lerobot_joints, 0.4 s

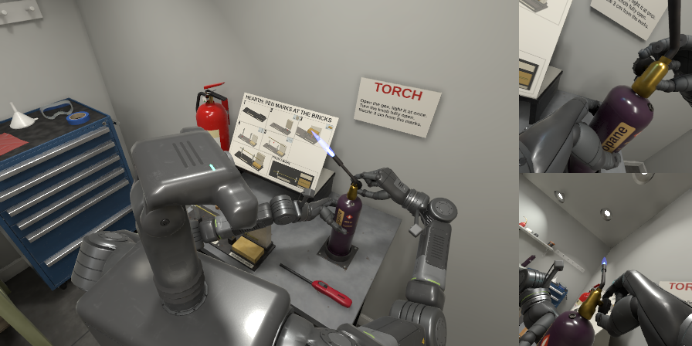R joints 51 27 -16 62 128 -77 -74, 571 -160 287, 16 88 -45, 8 45 89, 13, tips 14 27 124, 15 66 125, 7 45 63, -10 42 56, -22 41 51. L joints 48 10 -57 86 30 -38 88, 548 -153 150, 4 -88 -47, -100 -4 0, 67, tips 15 -6 124, 23 -88 126, 6 -89 125, -10 -41 57, -22 -41 51. Torso joints 349. Base. Camera -171 -218 867, 71 37 -61, 44 -90 -2
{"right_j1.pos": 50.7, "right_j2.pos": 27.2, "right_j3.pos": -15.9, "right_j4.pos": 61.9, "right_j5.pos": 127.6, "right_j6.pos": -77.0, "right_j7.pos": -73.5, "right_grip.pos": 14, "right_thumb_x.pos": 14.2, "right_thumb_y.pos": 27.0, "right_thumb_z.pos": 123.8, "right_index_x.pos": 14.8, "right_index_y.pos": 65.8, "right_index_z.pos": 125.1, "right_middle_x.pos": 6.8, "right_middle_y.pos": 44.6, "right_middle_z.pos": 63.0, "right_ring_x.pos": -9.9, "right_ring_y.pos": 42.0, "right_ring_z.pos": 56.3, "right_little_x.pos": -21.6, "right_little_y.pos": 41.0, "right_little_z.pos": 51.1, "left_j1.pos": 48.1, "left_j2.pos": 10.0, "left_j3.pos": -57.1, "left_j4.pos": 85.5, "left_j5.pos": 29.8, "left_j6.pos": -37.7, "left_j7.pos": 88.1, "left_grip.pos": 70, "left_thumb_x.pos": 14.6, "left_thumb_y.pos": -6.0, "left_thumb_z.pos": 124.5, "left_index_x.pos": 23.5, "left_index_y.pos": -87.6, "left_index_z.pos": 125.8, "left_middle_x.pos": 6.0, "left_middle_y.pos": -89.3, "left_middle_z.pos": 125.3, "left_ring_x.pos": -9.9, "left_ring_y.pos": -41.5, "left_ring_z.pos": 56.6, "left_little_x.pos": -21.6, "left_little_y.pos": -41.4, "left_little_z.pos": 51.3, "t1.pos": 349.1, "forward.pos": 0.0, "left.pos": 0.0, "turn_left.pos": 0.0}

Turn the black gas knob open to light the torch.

{"right_j1.pos": 47.2, "right_j2.pos": 22.8, "right_j3.pos": -10.6, "right_j4.pos": 58.0, "right_j5.pos": 133.2, "right_j6.pos": -78.7, "right_j7.pos": -79.5, "right_grip.pos": 0, "right_thumb_x.pos": 19.9, "right_thumb_y.pos": 60.0, "right_thumb_z.pos": 110.8, "right_index_x.pos": 21.9, "right_index_y.pos": 31.6, "right_index_z.pos": 109.1, "right_middle_x.pos": 6.8, "right_middle_y.pos": 44.6, "right_middle_z.pos": 63.6, "right_ring_x.pos": -10.7, "right_ring_y.pos": 42.7, "right_ring_z.pos": 55.7, "right_little_x.pos": -21.5, "right_little_y.pos": 41.7, "right_little_z.pos": 50.5, "left_j1.pos": 48.1, "left_j2.pos": 9.9, "left_j3.pos": -57.2, "left_j4.pos": 85.3, "left_j5.pos": 29.9, "left_j6.pos": -37.7, "left_j7.pos": 88.1, "left_grip.pos": 55, "left_thumb_x.pos": 16.6, "left_thumb_y.pos": -21.8, "left_thumb_z.pos": 123.6, "left_index_x.pos": 23.0, "left_index_y.pos": -81.5, "left_index_z.pos": 125.9, "left_middle_x.pos": 6.0, "left_middle_y.pos": -82.2, "left_middle_z.pos": 124.3, "left_ring_x.pos": -9.9, "left_ring_y.pos": -43.7, "left_ring_z.pos": 55.4, "left_little_x.pos": -20.9, "left_little_y.pos": -40.5, "left_little_z.pos": 51.8, "t1.pos": 349.0, "forward.pos": -0.1, "left.pos": 0.2, "turn_left.pos": 0.0}
